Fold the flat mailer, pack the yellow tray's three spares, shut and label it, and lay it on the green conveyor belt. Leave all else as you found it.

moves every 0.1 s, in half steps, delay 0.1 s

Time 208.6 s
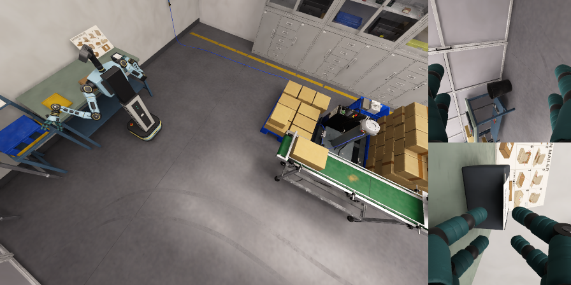C565 R186856739415514550488401507025t518479631i519521631m481521631r481479631e274850646 L116824427482546413513589544112t519566631i519434631m481434631r481566631e186843483

L715490435494422498500e561504521
L715492435494422496500e557500517
L715492435494422496500e551496513
L713492437492422496500e544490508
L713492437492422498500e538486502
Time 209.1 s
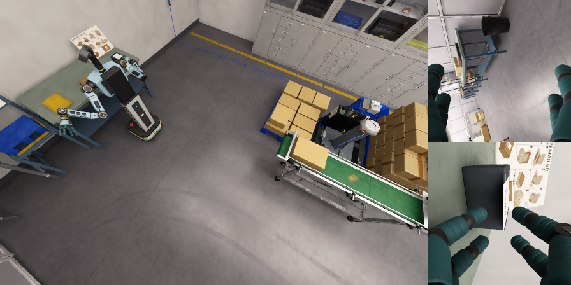C565 R186856739415514550488401507025t518479631i519521631m481521631r481479631e274850646 L162822413530542414489590541112t519566631i519434631m481434631r481566631e199844487

L713490435492424498500e534480492
L715492435494424498500e527472483
L715492435494424498500e523464471
L703492440494428498500e516456463
L644494459496450498500
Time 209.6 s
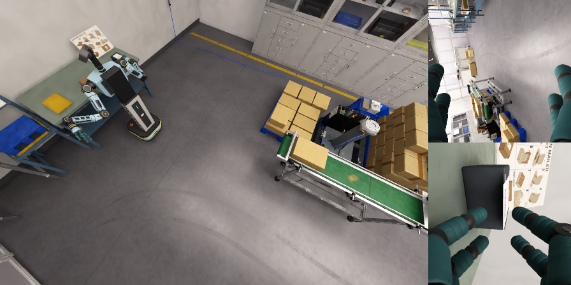C565 R186856738415514550488401507025t518479631i519521631m481521631r481479631e274850646 L203820401567539437472592528112t519566631i519434631m481434631r481566631e206839486

L577496480496474498500
hold
hold
hold
hold
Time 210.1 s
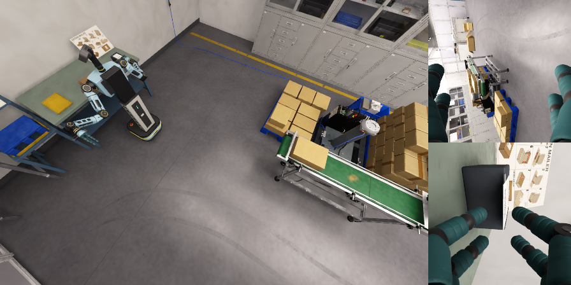C565 R186856738415514550488401507025t518479631i519521631m481521631r481479631e274850646 L222819396580537453468593519112t519566631i519434631m481434631r481566631e207835482

hold
hold
L498500500
L496500500
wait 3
R485500511t500505500i500495500m500495500r500505500
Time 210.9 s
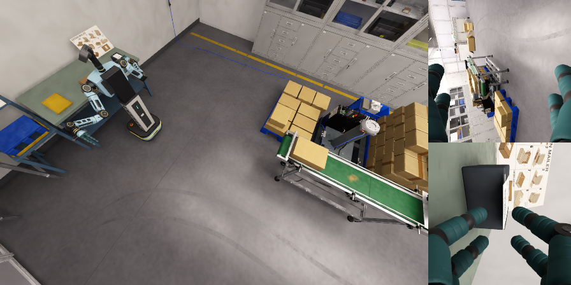C565 R186856738415514550488401507025t518479631i519521631m481521631r481479631e274850646 L222819396580537453468593519112t519566631i519434631m481434631r481566631e207835482

R467500520
R455500528i500495500r500505500
R451502528t500505500i500495500m500495500r500505500e474498543
R451502528t500505500i500495500m500495500r500505500
R453500526i500495500r500505500
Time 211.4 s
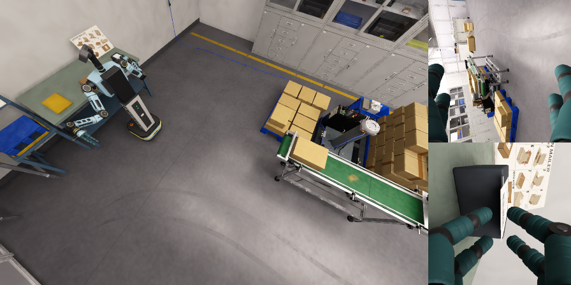C565 R179856743414514550488401507013t518486631i519515631m481515631r481485631e270850652 L222819396580537453468593519112t519566631i519434631m481434631r481566631e207835482

R467500520t500505500i500495500m500495500r500505500
R483500511t500505500i500495500m500495500r500505500
Rt500505500i500495500m500495500r500505500
Rt500505500i500495500m500495500r500505500
Ri500496500m500495500r500504500
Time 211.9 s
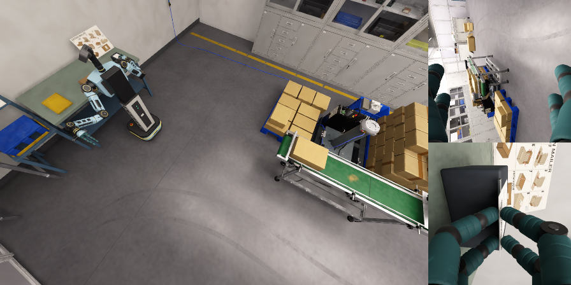C565 R173856746415514550488401507000t518492631i519508631m481509631r481492631e266850657 L221819396580537453468593519112t519566631i519434631m481434631r481566631e207835482

Rt500508496i500487494m500488494r500512494
Rt500516490i500474483m500475484r500525484
Rt500523484i500465473m500466474r500534474
Rt500522485i500467475m500467476r500533475
R502500500m500468477r500532476 L490500504500504500500t500494500i500506500m500507500r500494500
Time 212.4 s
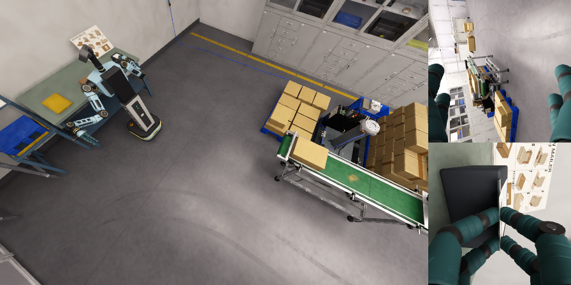C565 R173856746415514550488401507000t518495630i519506631m481506630r481495631e266850657 L221819396580537453468593519112t519566631i519434631m481434631r481566631e207835482

R502492500t500521487m500469477 L429502524502524500500t500488500i500512500m500513500r500488500
R502480498 L358506545504548500500i500512500m500512500e490534531
R502460498t500520487 L305508562506566500500t500490500i500511500m500512500r500490500e484540535
R504444498 L285510569508574500500t500490500i500511500m500512500r500490500e477534527
R502430498 L281510571508576502500t500493500i500506500m500501500r500493500e471528517
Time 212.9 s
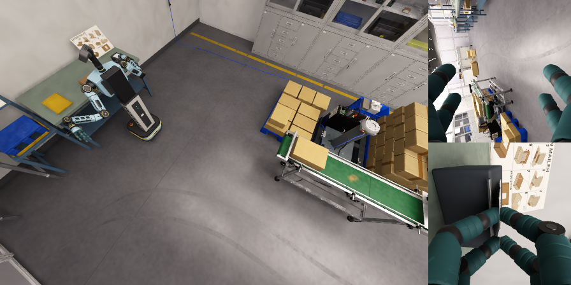C565 R173852746415514550488401507000t518495629i519505630m481505630r481495630e267849658 L198820403564538434475593529089t519552632i519447631m481448631r481553632e206840486

R499424490500496498500 L279510571508576502500t500494500i500511501m500510501r500490501e464520506
R492426460495480488500 L279510569508578502500i500504500m500504500r500498500e456514496
R482434423493464476500 L279510569508578502500t500497500i500503500m500504500r500497500e449510489
R473442395488450467500 L279510569508578502500t500495500i500508500m500507500r500493500e443504483
R462448380488444463500 L279510567508578502500t500484498i500524497m500523497r500476497e437498479
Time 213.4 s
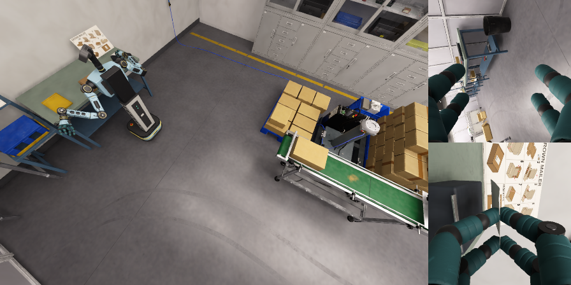C565 R172838738411522539479403508000t518495629i519505630m481505630r481495630e272844662 L151822416521542412495591542072t519544632i519456632m481456632r481545632e198844487

R444456377488448463500 L277510567508580502500t500497500i500504500m500505500r500497500e431494477
R426462380490458462500 L277508567508580502500t500504499i500493499m500494499r500505499e427490478
R406472387492472464500 L277508567508580502500t500509500i500486500m500487500r500512500e423484476
R394478391494484466500 L277508567508580502500e421478476
R391482397494490468500e416426588 L279510567508582502500e417470476
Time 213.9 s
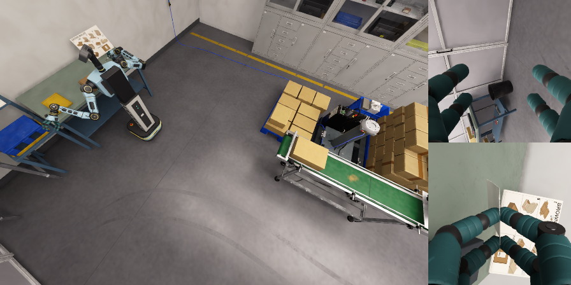C565 R157830712413548510452412505000t518495629i519505630m481505630r481495630e273830678 L103824430472547416519588543068t519543631i519458631m481459631r481542631e183842482

R395484401496494470500e387462566 L281510571508582502500e417464478
R403486401497500476500 L296510592508586502500e423462482
R411488394499504482500 L318508619506588500500e435462485
R428492383502512494500 L368508659506590498500e459474490
R446496379504520504500 L418508692504588496500e480484495
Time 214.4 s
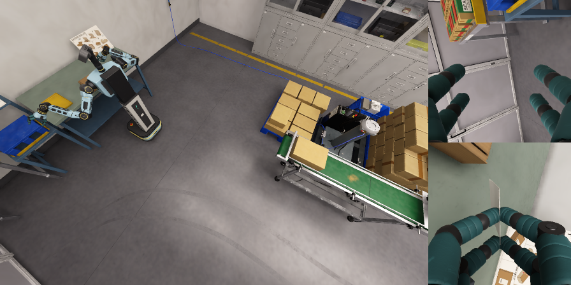C565 R136828691424564508436423507000t518495629i519505630m481505630r481495630e251824690 L058827450432551448542586529071t519544631i519456631m481456631r481544631e165834477

R464500376507528514500 L459510716504586494500e490492499
R472502375507530518500 L481510727502582492500e488490497
R476504375505532520500 L490512733501580490500
R474506377505532520500 L492512735501580490500
R474506377505534520500 L494514735501580490500
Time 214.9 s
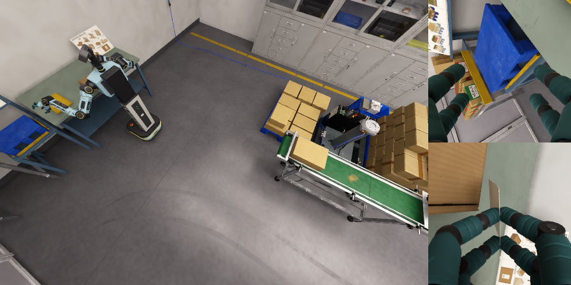C565 R128829665422557527446418515000t518495629i519505630m481505630r481495630e232834683 L049830496417556493556583500071t519544631i519456631m481456631r481544631e161831476

R476506377507534520500 L494514733501580490500
R476504377507534522500 L496512735501580490500
R478504383507532520500 L498512728501580490500
R486502417505522514500t500520488m500469476r500531477 L511516710499586490500
L525518685499594490500
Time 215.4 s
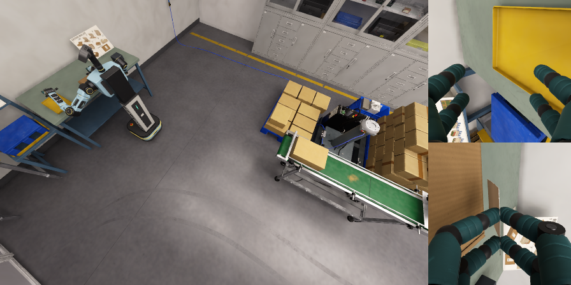C565 R122830640424544548462410523000t518495629i519505630m481505630r481495630e211843664 L047833546431562537554578468071t519544631i519456631m481456631r481544631e144821479

R501498486500502504500 L550522652498602494500
L570524623498608496500
L585528590498610498500
L593530565498610498500
L599532551498610498500
